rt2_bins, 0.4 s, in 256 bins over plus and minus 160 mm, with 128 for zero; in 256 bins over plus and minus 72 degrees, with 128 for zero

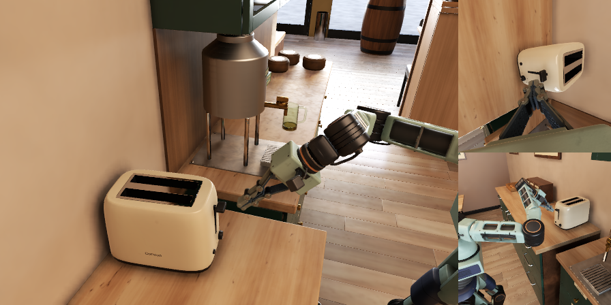R 609 164 181, 69 6 -72, 70 21 69, 0. Camera 445 810 711, 26 -82 -51, -95 -31 1

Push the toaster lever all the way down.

0 143 133 150 135 149 122 255
